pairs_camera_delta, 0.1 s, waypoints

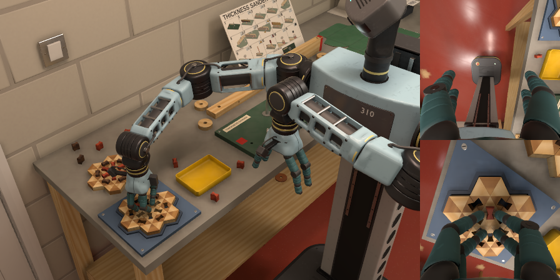R -189 185 1328, 4 77 64, 26 -62 74, 16, tips 19 -16 131, 19 16 131, -19 13 130, -19 -13 130. L 174 78 1123, 3 79 61, -70 -42 58, 112, tips 19 66 131, 19 -66 131, -19 -66 131, -19 66 131. Base. Camera 1001, -3 -79 -61

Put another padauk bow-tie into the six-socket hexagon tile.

R: position x=+25 y=-35 z=-5 grip=+1 thumb thumb_x=+0 thumb_y=-1 thumb_z=+0 index index_x=+0 index_y=+0 index_z=+0 middle middle_x=+0 middle_y=+2 middle_z=+1 ring ring_x=+0 ring_y=-2 ring_z=+1 | L: position x=+1 y=-1 z=+0 rotation rx=+0.0 ry=-0.1 rz=+0.1 | base forward=+1 left=+0 turn_left=+0.0
